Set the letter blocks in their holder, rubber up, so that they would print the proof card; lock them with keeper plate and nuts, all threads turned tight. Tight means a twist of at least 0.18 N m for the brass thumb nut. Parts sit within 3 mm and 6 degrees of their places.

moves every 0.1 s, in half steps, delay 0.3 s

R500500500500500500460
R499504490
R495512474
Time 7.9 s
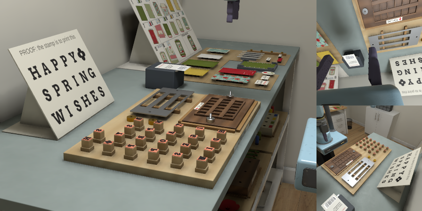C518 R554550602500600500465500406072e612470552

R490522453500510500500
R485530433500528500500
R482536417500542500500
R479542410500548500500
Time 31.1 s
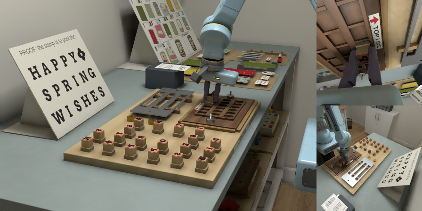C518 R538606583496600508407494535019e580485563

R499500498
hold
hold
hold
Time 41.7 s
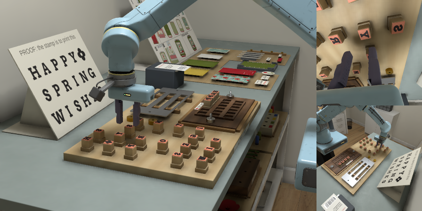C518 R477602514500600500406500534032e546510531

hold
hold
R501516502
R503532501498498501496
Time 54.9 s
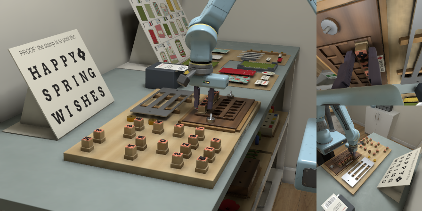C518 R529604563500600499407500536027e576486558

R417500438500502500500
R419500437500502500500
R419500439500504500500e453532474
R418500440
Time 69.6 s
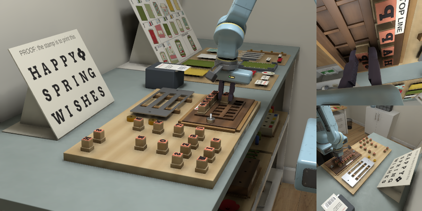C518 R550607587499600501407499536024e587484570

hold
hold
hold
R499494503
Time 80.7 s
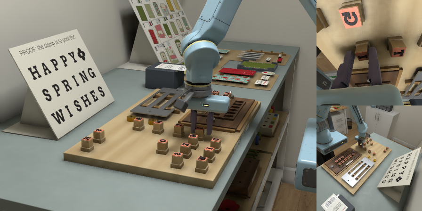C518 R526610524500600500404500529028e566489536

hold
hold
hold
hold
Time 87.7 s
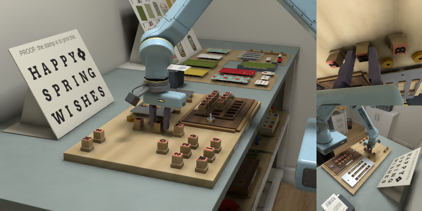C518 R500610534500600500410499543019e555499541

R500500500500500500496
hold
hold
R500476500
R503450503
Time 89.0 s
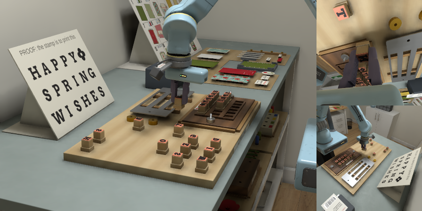C518 R518596548497600504409496540019e574484545

R577510558507496502500
R563522548507496502500
R540534530
R517538513503498501500
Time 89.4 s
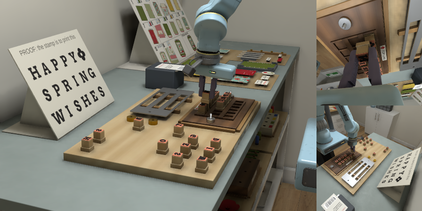C518 R537597562495599509407492537019e585479549

R503524503
R500506500
R500500500
hold
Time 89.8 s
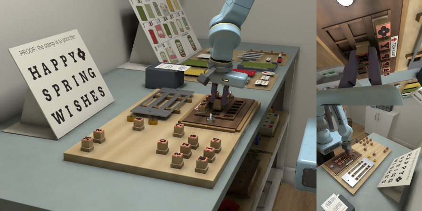C518 R542603566494599512407490535019e582480550

hold
R499506498502500499500
R499512498
R499510496
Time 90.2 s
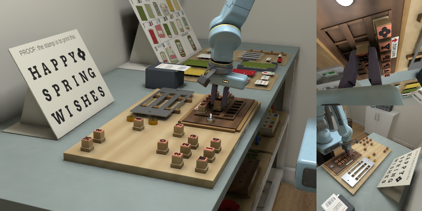C518 R542603566494599512407490535019e582480550

R501506496496500499500
R502508499485500495500
R499512504477500489510
R499508504482500491508
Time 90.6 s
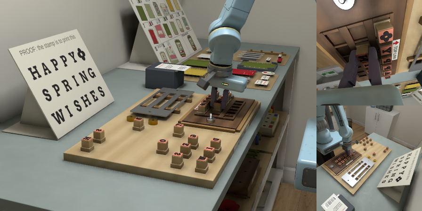C518 R542606566495599510407492535019e580481550

R500502500493500498500
hold
hold
hold
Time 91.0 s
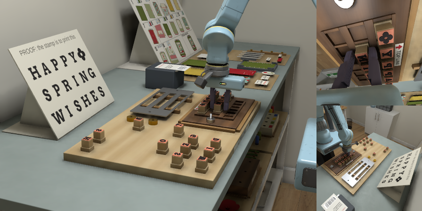C518 R542607566499600500407500536027e580484560

hold
R498492501
R496484499
R492476488
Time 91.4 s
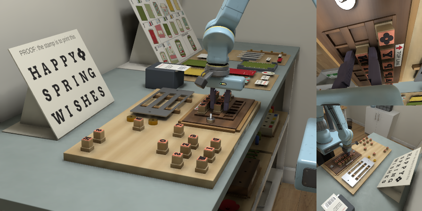C518 R542607566499600500407499536027e580484560

R486472473500500500505
R476478445
R469490422
R465498411
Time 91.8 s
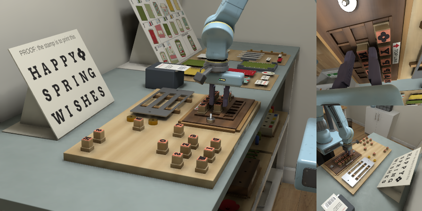C518 R540602563499600500407499536030e583481557

R464500409
R464500409
R464502409
R464500409
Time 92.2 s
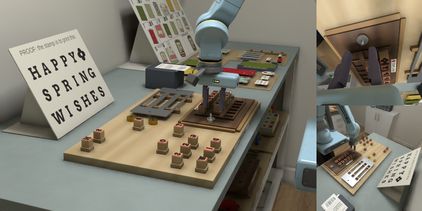C518 R532601542500600500407500536032e578482546

R464500409
R465502413
R469504424
R478510442500500500500
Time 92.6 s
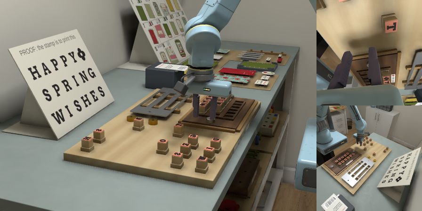C518 R525601525500600500407500536032e573484535

R484516461
R492512482
hold
hold
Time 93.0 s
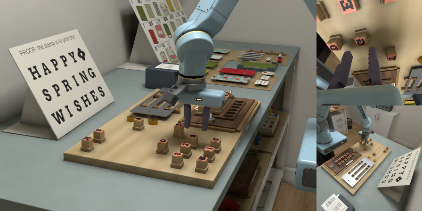C518 R520603511500600500407500536032e568487527

hold
R502518499
R504534499500498500496
R504530499
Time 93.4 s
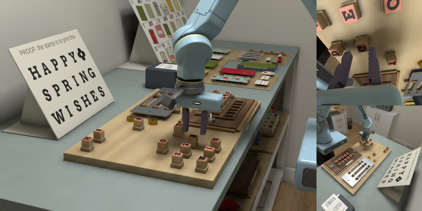C518 R520604511500600500407500536032e567488527

R504518499
R502508499
hold
hold
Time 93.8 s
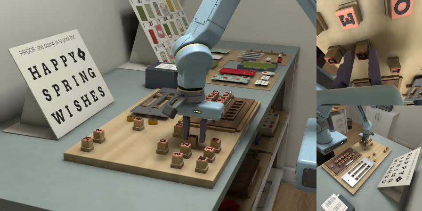C518 R521609510500600500406500535028e564491526

R500500500500500500488
hold
hold
hold
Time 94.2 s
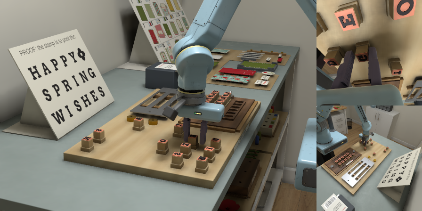C518 R521610510500600500406500535025e564491525

hold
R500500500500500500496
hold
hold
R500476500
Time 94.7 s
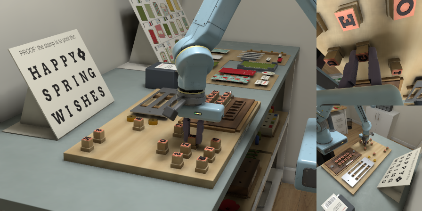C518 R521610510500600500406500535019e564491525

R501450504e533474516
R511436526e548462530
R520438552499500503500e556458540
R531462576498500505500e553464547
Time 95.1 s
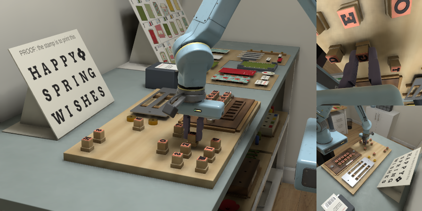C518 R521605511500600500406500535019e567488527

R537488593496502506500
R538498603496502506500
R540498603498500507500
R542500602498500507500
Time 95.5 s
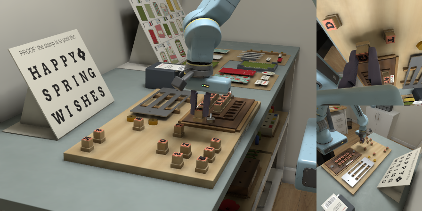C518 R527596526496600498407497536019e578481537

R539502601496500508500
R534512592496500508500
R528522573498500507500
R518534545498500505500
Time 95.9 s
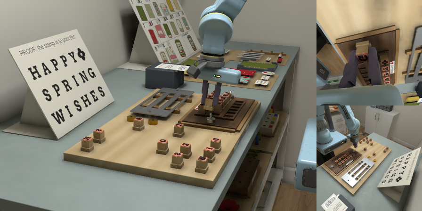C518 R536596551490599495407492536019e587478549

R508538518
R502526506
hold
hold
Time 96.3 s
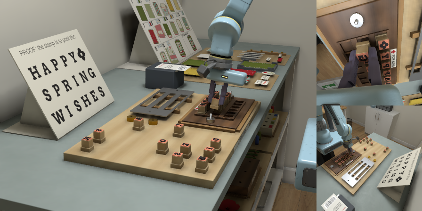C518 R540602559487599494407490536019e586481559

hold
R497506499
R498510501
R501510502501502497500
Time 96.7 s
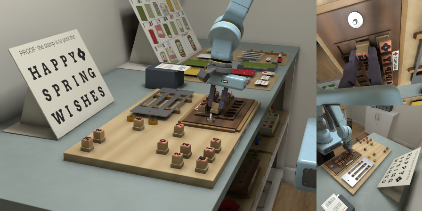C518 R540604560487599494407490536019e585481559

R505506502502502495500
R503508501507500485500
R498512501510500475510e462512469
R497508499509500482508e473510478
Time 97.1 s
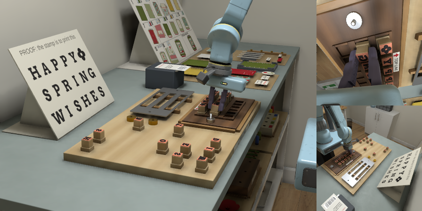C518 R540605560489599495407491536019e583482558

Re490504491
hold
hold
hold
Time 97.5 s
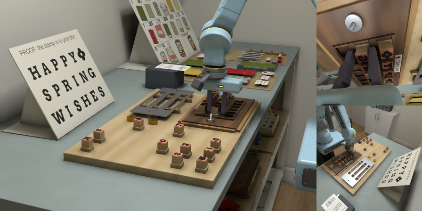C518 R540607560500600500407500536027e578484554

R500500500
hold
hold
R498494501
R496486499
